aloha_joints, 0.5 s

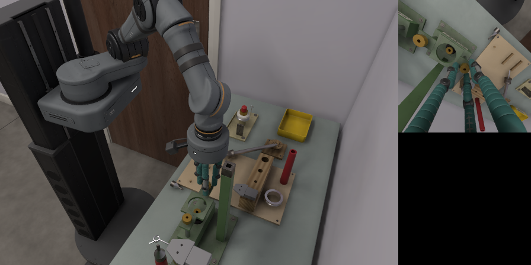R joints -56 90 43 90 -15 53 -120, 494 -101 141, 0 -1 -100, -95 30 -1, 32. Torso joints 800. Base. Camera 654 -574 805, -26 68 -68, 93 36 0
[-0.983, 1.567, 0.758, 1.579, -0.254, 0.930, -2.087, 0.25, 0.800, 0.000, 0.000, 0.000]

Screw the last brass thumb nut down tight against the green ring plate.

[-0.979, 1.563, 0.750, 1.577, -0.257, 0.944, -2.088, 0.11, 0.796, 0.000, 0.000, 0.000]
